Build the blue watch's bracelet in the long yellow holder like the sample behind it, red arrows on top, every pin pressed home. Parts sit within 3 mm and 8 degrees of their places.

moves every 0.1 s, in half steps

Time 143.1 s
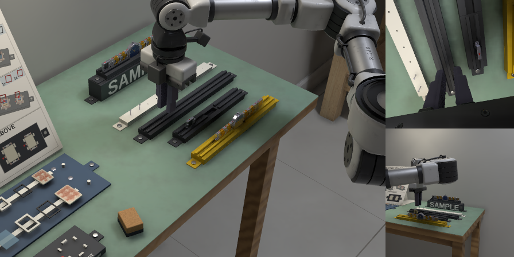C538 R496703520501600501579500438014e585651536

R423508544
R443516533
R463522521
R483518509
hold
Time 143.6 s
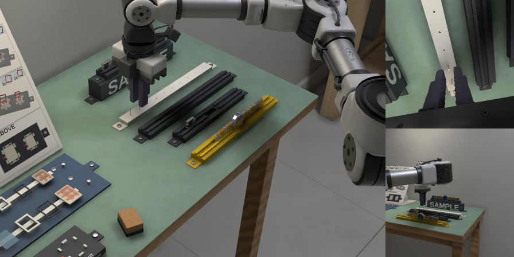C538 R483706527501600501579500438014e573653535

R500500502
hold
hold
R500508500
R500516500
R500520500
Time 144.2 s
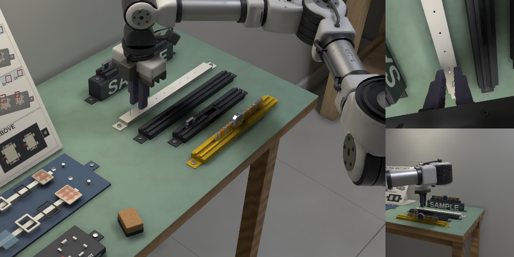C538 R483708528500600501578500438014e574654535

R498516500
R498510500
hold
hold
R500500500500500500486
hold
